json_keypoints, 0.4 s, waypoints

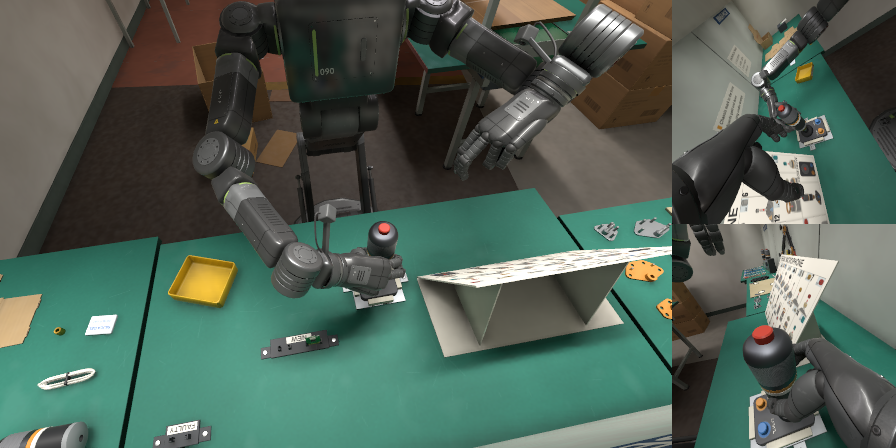R 519 2 136, -60 37 -70, 52 85 0, 49, tips 16 15 124, 24 79 125, 6 79 125, -10 43 56, -22 42 51. L 461 193 320, 0 0 -100, -27 96 0, 75, tips 15 -2 124, 23 -92 125, 6 -92 125, -10 -40 66, -22 -39 59. Base. Camera 854 -130 734, -59 7 -81, 16 99 -2
{"right": {"points": [591.9, -42.6, 221.0, 501.4, -27.4, 136.3, 537.3, 31.4, 136.5], "thumb": [16.3, 14.8, 124.4], "index": [23.8, 78.7, 125.5], "middle": [6.4, 78.9, 125.1], "ring": [-10.3, 43.0, 55.9], "little": [-22.0, 42.1, 51.1]}, "left": {"points": [461.3, 193.3, 440.2, 447.6, 238.9, 320.1, 473.8, 147.1, 320.3], "thumb": [14.7, -1.5, 124.5], "index": [23.3, -91.8, 125.2], "middle": [5.9, -92.2, 125.4], "ring": [-10.1, -40.1, 65.7], "little": [-21.7, -39.4, 59.4]}, "base": [0.0, 0.0, 0.000]}

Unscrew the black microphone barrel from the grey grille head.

{"right": {"points": [591.2, -43.5, 220.7, 499.1, -28.8, 136.7, 539.3, 33.5, 136.2], "thumb": [16.1, 11.8, 124.6], "index": [23.8, 81.1, 125.7], "middle": [6.3, 81.3, 125.0], "ring": [-9.3, 41.9, 55.8], "little": [-21.9, 41.0, 51.1]}, "left": {"points": [461.1, 193.6, 440.2, 447.3, 239.2, 320.1, 473.6, 147.1, 320.3], "thumb": [14.8, -1.3, 124.4], "index": [23.3, -92.0, 125.2], "middle": [5.8, -92.4, 125.4], "little": [-21.3, -39.3, 58.6]}, "base": [0.0, 0.1, 0.000]}
